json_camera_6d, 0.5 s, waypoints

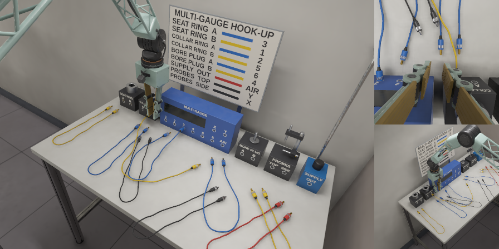R -156 -57 1132, -7 78 62, -79 -43 45, 27. Base. Camera 754, 8 -78 -62
{"arm": {"position": [-0.156, -0.057, 1.132], "rotation": [-0.615, 0.458, -0.642, -0.786, -0.429, 0.446], "gripper": 0.027}, "base": [0.000, 0.000, 0.000]}

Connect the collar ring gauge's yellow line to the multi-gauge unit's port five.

{"arm": {"position": [-0.032, 0.039, 1.025], "rotation": [-0.762, 0.353, -0.544, -0.644, -0.510, 0.570], "gripper": 0.027}, "base": [0.000, 0.000, 0.000]}
